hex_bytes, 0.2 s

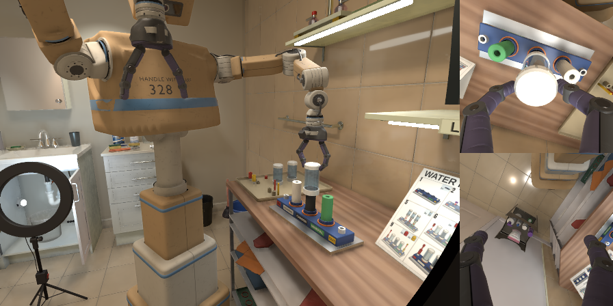R -165 -15 576, 0 100 0, 70 0 71, 126, tips 0 -74 146, 0 74 147. L 297 249 876, 0 100 0, -68 0 73, 48, tips 0 32 145, 0 -32 146. Base. Camera 1286, 0 22 98, 100 2 0

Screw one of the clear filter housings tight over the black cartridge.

8008008008008008000008008008008008008008008028BF800800800BBD800800800800800800800800800
